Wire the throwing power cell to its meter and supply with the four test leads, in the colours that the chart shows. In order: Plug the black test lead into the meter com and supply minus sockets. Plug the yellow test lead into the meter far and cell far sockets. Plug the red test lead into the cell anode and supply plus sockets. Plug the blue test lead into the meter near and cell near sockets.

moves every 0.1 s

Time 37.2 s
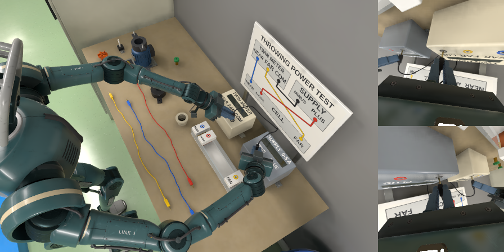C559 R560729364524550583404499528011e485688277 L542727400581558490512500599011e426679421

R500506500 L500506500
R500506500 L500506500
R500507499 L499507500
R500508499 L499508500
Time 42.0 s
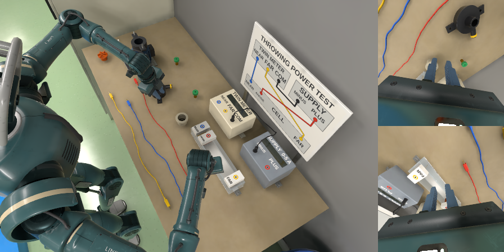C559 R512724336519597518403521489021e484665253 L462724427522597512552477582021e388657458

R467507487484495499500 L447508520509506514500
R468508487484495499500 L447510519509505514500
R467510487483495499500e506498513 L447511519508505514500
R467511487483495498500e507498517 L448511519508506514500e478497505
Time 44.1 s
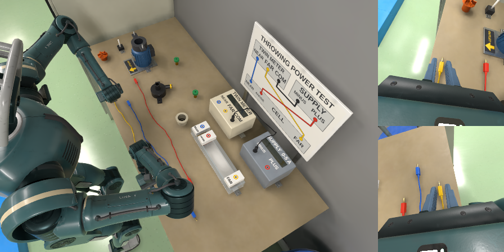C559 R471748319536571439414500449021e489670299 L397748450465571561586499551021e374666461

R506508498 L503508502
R507513498 L503511502499501500500
R505516499 L502513502
R502515499 L501513501500501500500e507504498
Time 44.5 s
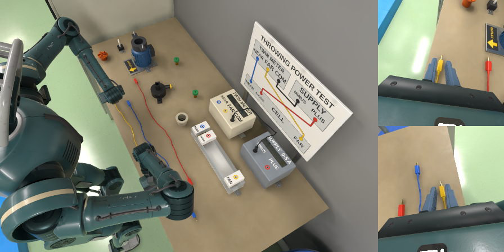C559 R474753318536571439414500450021e489673298 L398752451465571561587500550021e376668461

R501513499 L501512500
R501510500 L501508500
R500506500 L500506500
R499503500
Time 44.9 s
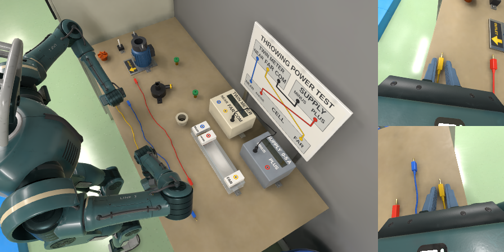C559 R474757318536571439414500449021e488675299 L399756451465571561587500550021e378670460

L500501500
hold
hold
R500500500500500501479 L500500500500500500479
hold
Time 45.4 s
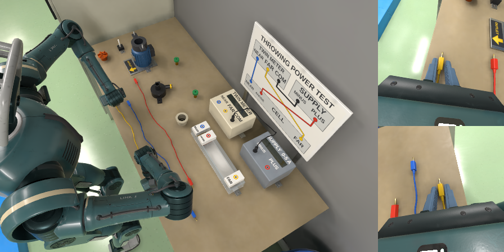C559 R474757318536571439414500449014e488676299 L399757451465571561587500550014e378670460

R501500500500500500500
hold
hold
hold
R500494501501500500500 L500494499
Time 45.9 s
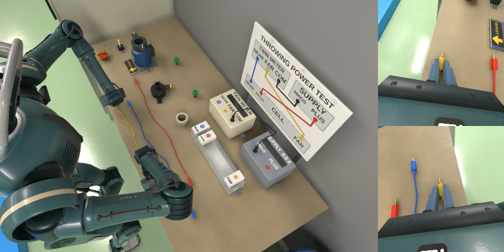C559 R474757318536571439414500449011e488676299 L399757451465571561587500550011e378670460

R499482501502500500500 L501482499499499499500
R500468502506502501500 L503469497496497495500
R501456503511505501500 L506457495492495491500
R502451503515507502500e506463466 L510451493490494488500
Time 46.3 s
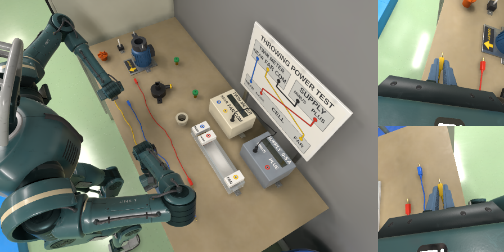C559 R474745319533577445412504452011e490667292 L400744450469577555585497553011e369663462

R503450503516507502500 L513450491490494487500
R506450503517507502500 L518451489490494487500
R508453503517507502500 L523454487490493487500
R511456504517507502500 L528457485489493487500e492483499
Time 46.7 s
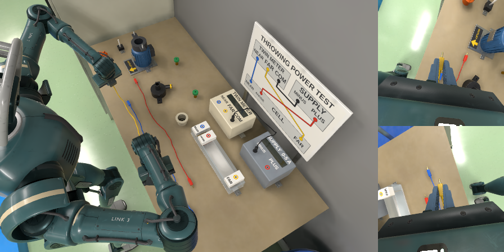C559 R476723320526589463408512464011e490653273 L407723445481589541578489561011e357655463

R513459504517507502500 L532459483489493487500
R515462504517507502500 L536462481489493487500
R517466504517507502500 L539467480489494486500
R519470504518507502500 L543471479489494486500
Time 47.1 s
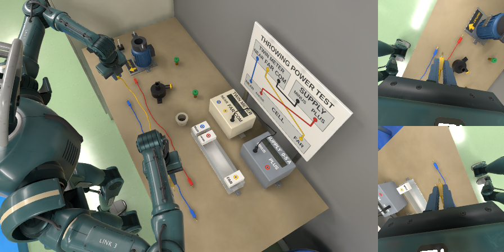C559 R483707322520597485404516477011e485647256 L422707437497597524569485571011e359649462

R520475503518507502500 L544474478489493486500
R521479503517507502500 L546478478488493486500e520490497
R522482504517507502500 L548481478488494486500e520491497
R523484504518507502500 L549484479489494486500e522493496
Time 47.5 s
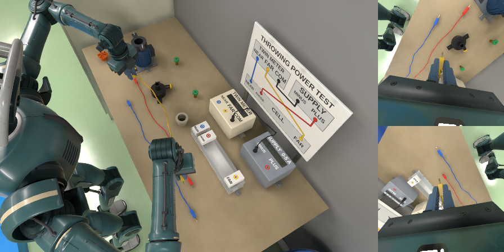C559 R492697324516598508402517492011e479648244 L442696428515599508559485580011e369644461

R523487504518507502500 L549486479489493485500
R523489504518507502500 L550487479489493485500
R523490504517507502500 L551490480489493486500
R525491505517507502500 L552491481490493486500
